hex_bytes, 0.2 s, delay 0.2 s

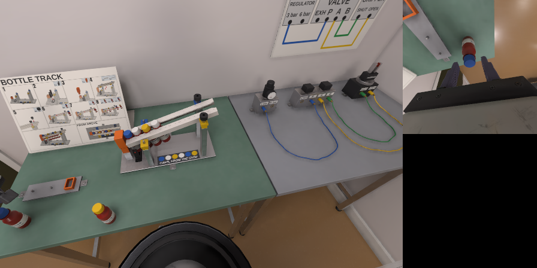R -563 514 169, -28 96 -3, 15 1 -99, 51. Base. Camera 626, 0 75 66, 100 0 0

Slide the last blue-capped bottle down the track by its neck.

806801809800800800893800800800
